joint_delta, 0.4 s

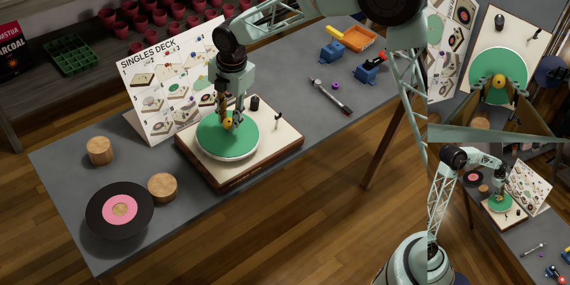R joints -15 31 101 -1 48 90, 757 190 171, 0 -1 -100, -97 -26 1, 42. Torso joints 159. Camera 0 806 1207, 52 -38 -76, -58 -81 1

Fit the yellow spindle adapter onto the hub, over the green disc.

R501502502510495492496
